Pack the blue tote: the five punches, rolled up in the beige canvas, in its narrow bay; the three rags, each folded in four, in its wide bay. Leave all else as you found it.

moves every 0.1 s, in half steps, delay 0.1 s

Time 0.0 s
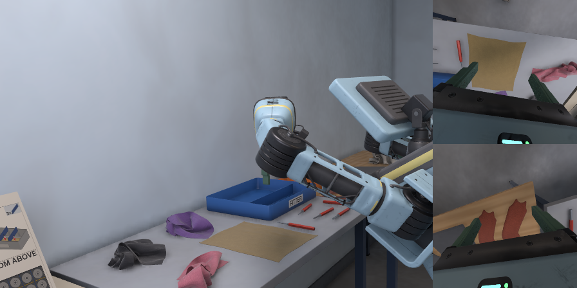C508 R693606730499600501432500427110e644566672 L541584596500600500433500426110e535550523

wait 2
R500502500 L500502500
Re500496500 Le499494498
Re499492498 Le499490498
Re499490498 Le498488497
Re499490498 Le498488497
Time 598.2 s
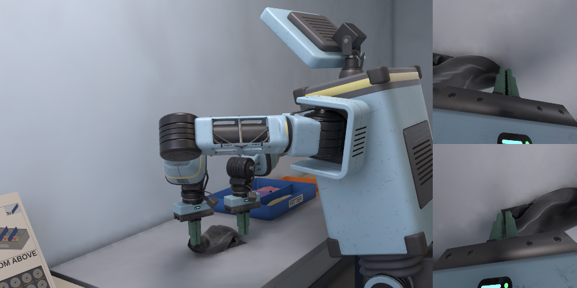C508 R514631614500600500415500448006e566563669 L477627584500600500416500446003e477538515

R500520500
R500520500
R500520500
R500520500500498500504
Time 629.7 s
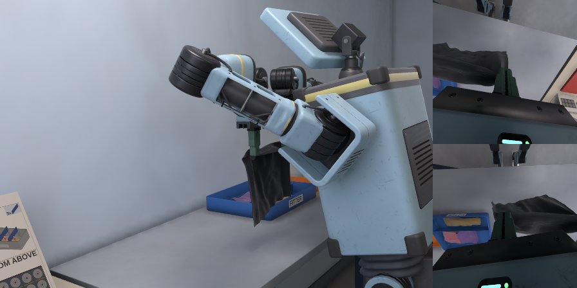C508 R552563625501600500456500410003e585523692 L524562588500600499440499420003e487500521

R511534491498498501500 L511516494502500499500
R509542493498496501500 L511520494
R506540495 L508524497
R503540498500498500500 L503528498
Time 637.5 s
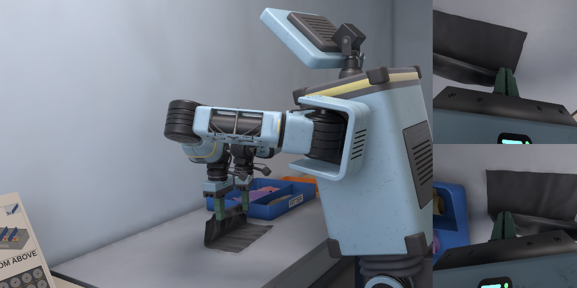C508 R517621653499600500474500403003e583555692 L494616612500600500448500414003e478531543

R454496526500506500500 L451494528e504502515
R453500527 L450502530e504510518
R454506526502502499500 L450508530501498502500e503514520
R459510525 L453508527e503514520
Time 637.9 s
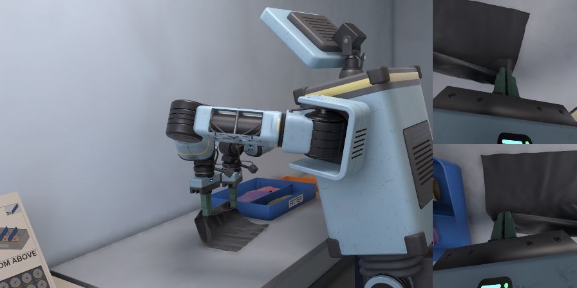C508 R507620659500600500470500404003e578554688 L483615618500600499448500414003e479531547

R466506519501502502500 L462504523501498502500
R479504512 L476502514
R495498504 L495498504500498500500
R509492495 L511492494
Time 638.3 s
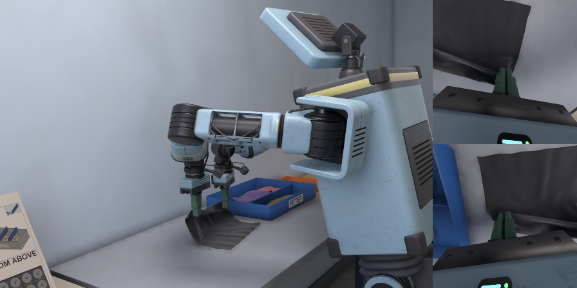C508 R501621662500600500469500405003e574555684 L476616622500600500449500414003e479534550

R521484488500498500500 L524484486
R532482482 L532480480
R536484482 L537482476
R537488479500498500500 L540488476
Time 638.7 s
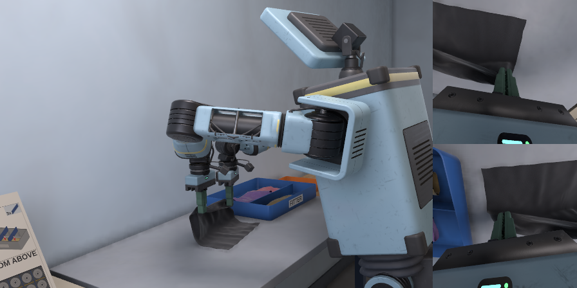C508 R506618659500600500470500405003e577554687 L482613619500600500450500414003e479531548

R538496477500496500500 L543496474
R543506477499494498500 L547506473
R546512474499494498500 L549514472e499494493
R546516474500494500500 L549518472e499496493
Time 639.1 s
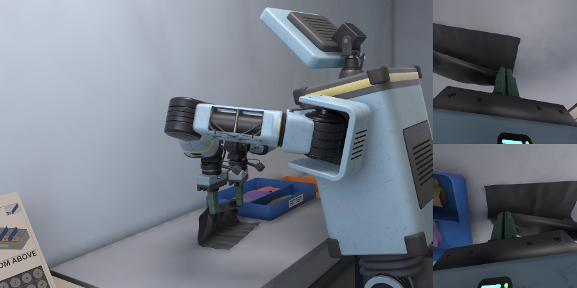C508 R515618654500600500473500404003e581553691 L492613613500600500450500414003e478529544

R547524473500492500500 L550528470e498504494
R546532474500492500500 L550538470e497514500
R544538475499494498500 L547546473e498520504
R538536477499494498500 L541546478e498522507
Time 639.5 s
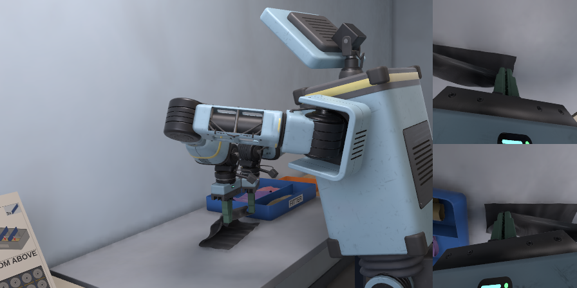C508 R525624649500600500478500402003e585556694 L503620607500600500450500413003e478530543

R531532481500494500500 L535544480e499524508
R528532483500494500500 L529542482e499524508
R521524488500496500500 L523534487
R520528490500496500500 L521536488
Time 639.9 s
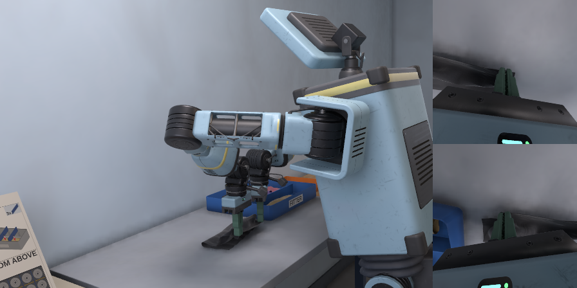C508 R531631645500600500482500402003e588560694 L510629603500600500450500413003e478535544

R514524492500496500500 L517534492
R511520494500496500500 L512530493
R505512496
R502504499500498500500 L500504497
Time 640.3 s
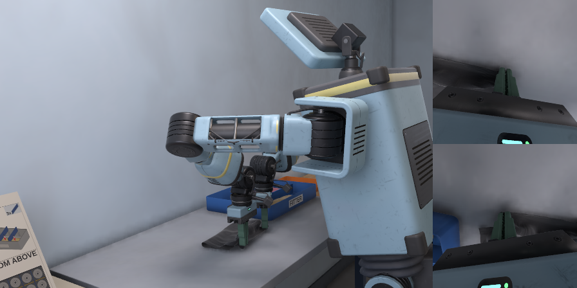C508 R534636643500600500485500401003e589563694 L513636601500600500450500414003e478540546

L500500500
hold
hold
R492476503500502500500 L491466505
R485450507500506500500 L483432508
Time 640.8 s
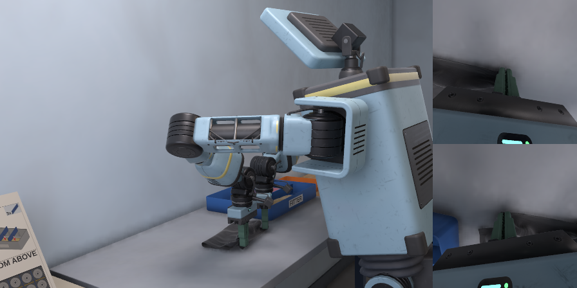C508 R534636643500600500485500401003e589563694 L513636601500600500450500413003e478540546

R480438510499506498500 L476420511499500498500
R479442512499506498500 L474426513e502452483
R471440515500508500500 L468426518e503454485
R464438518500510500500 L463428521500500500500e504460486
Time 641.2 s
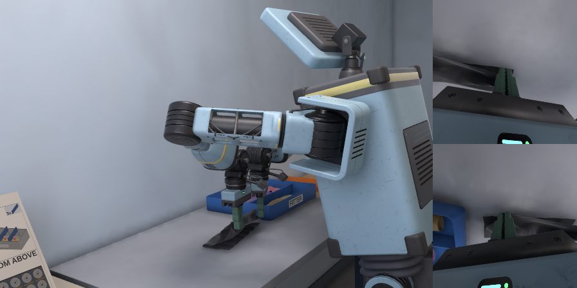C508 R531624645500600500481500402003e587557695 L509620603501600500450500414003e478531542

R459440522500510500500 L457434526
R454444526500508500500 L453440527
R454456526500508500500 L451454528
R450464527500506500500 L450462530
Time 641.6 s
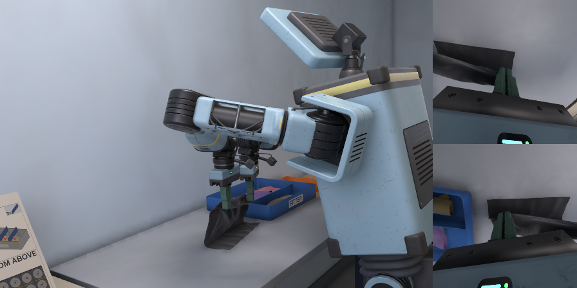C508 R522611650500600499474500403003e584550694 L500606608501600500450500414003e478524540

R448474528500506500500 L448470531
R451480528501506502500 L447478529
R470488516501504502500 L466490519
L489498506
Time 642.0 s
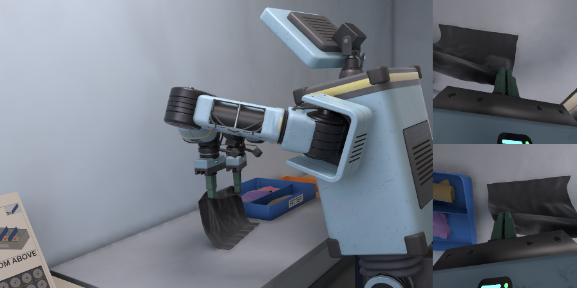C508 R511604656500600499469499405003e580547691 L488599615501600500450500414003e479523542

hold
hold
hold
hold
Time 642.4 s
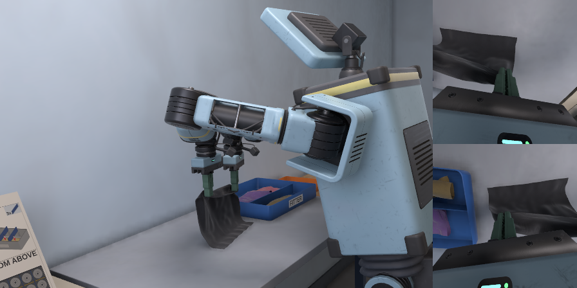C508 R510604656499600500469500405003e579547690 L487598615501600500450500414003e479523542

L500500500
hold
R500502503 L500500500
R492516509500498500500 L491514507501496502500
R482536519502496499500 L478530517501494502500e500512520
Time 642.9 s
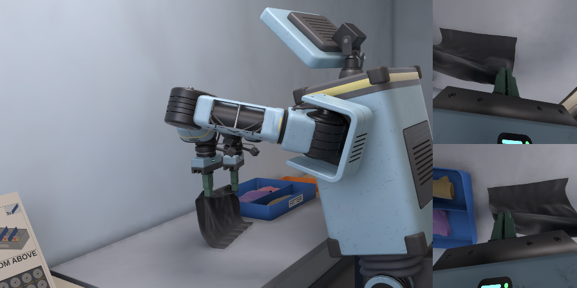C508 R510604656500600500469500405003e579547690 L487598615501600500450500414003e479523542

R476546524502494499500 L472540522500492500500
R474542525500492500500 L472536522501492502500
R473538524 L469536519500494503500
R469538522500496500500 L467536516500494503500
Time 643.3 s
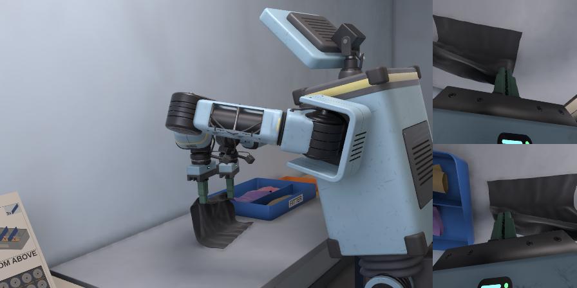C508 R505612661500600500473500404003e577551688 L482606620500600500454501411003e479527547

R465538520500496500500 L466538514500494500500
R462536517503496500500 L463534514500496500500
R469528512503496500500 L469528512500496500500
R479518509 L478520507
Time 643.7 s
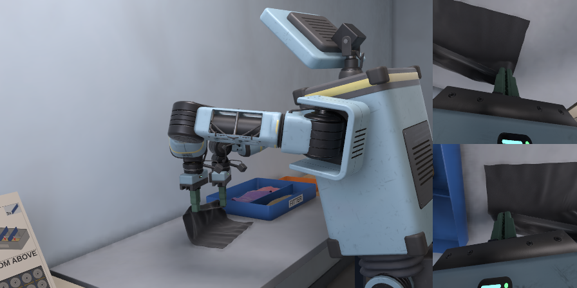C508 R498620665500600500476500403003e572555681 L475613623500600500457500410003e479533551

R491508505500496500500 L491508502
R503500500 L505500496498498501500
R513494494500498500500 L517494492
R519492492500498500500 L524492489
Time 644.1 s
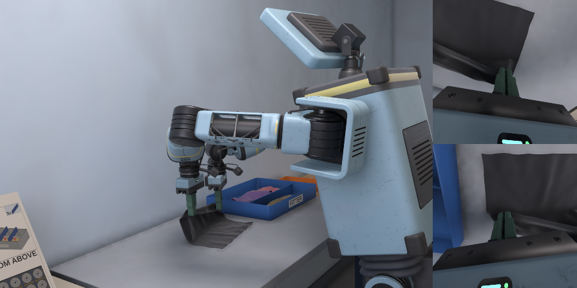C508 R495623666500600500478500402003e570556679 L472616624500600500458500409003e480535552

R524492491500496500500 L529494485
R525494490 L530496484
R527498489500496500500 L532498485e499486488
R529504488500494500500 L534504486e500488490
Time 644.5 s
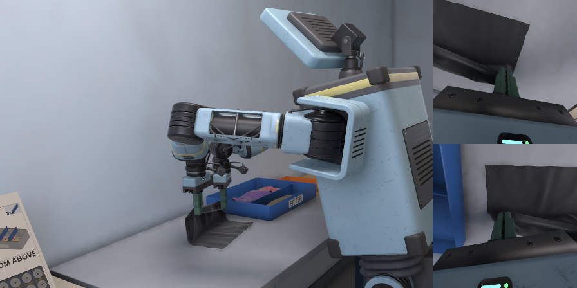C508 R500621664500600500480500402003e573555683 L478615621500600500459500409003e479533550

R530510486500494500500 L538512483e498494491
R533512487500494500500 L541516481
R523510490 L527512486
R508502497500498500500 L510502497
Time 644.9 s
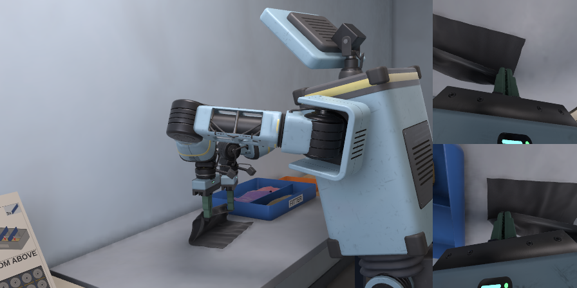C508 R507623661500600500484500401003e578556688 L487617618500600500459500409003e479531548

L502500499
hold
hold
hold
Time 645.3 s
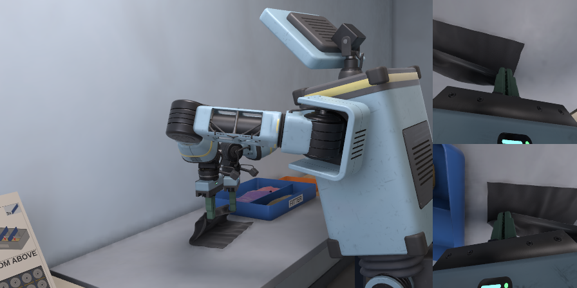C508 R508623660500600500485500401003e578556688 L488617617500600500459500409003e479531548

R510506497500498500500e504494502 L512510496
R519512492500496500500e508498507 L524522491
R524514491500494500500 L527526489502500499500
R524520491499494498500 L527528489502502499500
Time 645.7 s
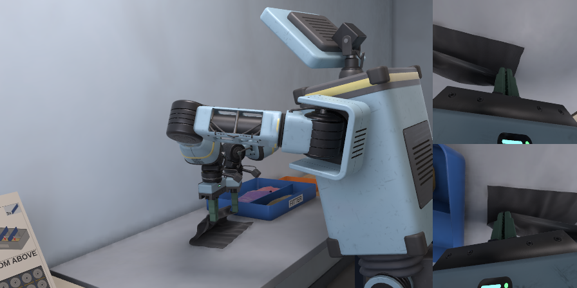C508 R510625659500600500487500401003e579556689 L491620616500600500459500409003e479532548

R518514491500496500500 L522524493
R517516492502496499500 L519524492
R515518493 L518526494
R515518493 L515526493
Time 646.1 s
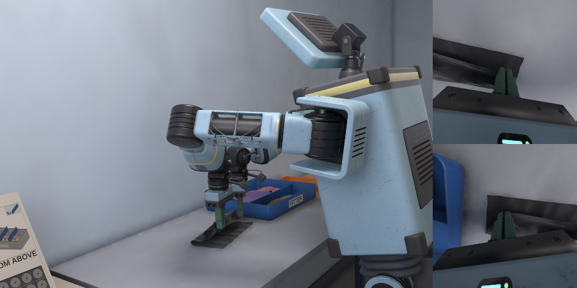C508 R514629658500600501490501400003e581558690 L496626614500600501458501409003e479535548

R513518494 L515526493
R512518496 L512524496
R511518494 L511526494
R511520494 L511528494
